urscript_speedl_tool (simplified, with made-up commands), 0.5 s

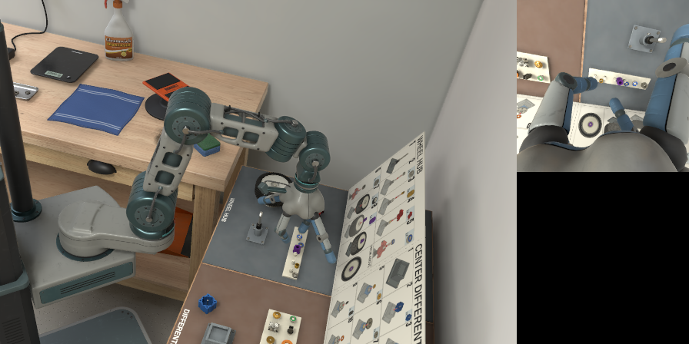R 217 1016 1020, 0 100 0, 74 0 67, 38, tips 0 -26 158, 125 0 138, 0 31 158, -124 0 138. Base. Camera 1143, 8 63 77, 99 -12 0

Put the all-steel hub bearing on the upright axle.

speedl(in_tool([-0.053, -0.017, 0.048, 0.00, 0.01, 0.27]), a=5)
rq_move(253)
set_thumb([0.000, 0.020, -0.005])
set_index([0.000, 0.000, 0.000])
set_middle([0.000, -0.028, -0.007])
set_ring([0.000, 0.000, 0.000])
set_base([0.000, 0.000, 0.000])
